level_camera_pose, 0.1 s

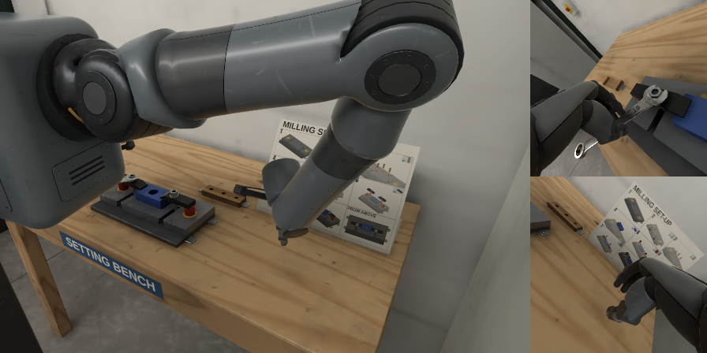R 63 498 630, 0 100 0, 36 0 93, 39, tips 17 19 123, 26 75 125, 6 74 125, -13 40 67. L -477 534 898, -4 100 1, 55 3 -83, 14, tips 17 -30 123, 25 -61 125, 6 -61 124, -14 -43 56. Base. Camera 637, 1 49 87, 100 -2 0
R516625408500600500536500593039t500500500i500500500m500500500r500500500 L381633474496600501555503417014t500500500i500500500m500500500r500500500 B500500500

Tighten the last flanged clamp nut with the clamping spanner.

R516624408500600500536500593039i500501500r500500499 L378633479496600502537503407000t502485495i499509497m500506498
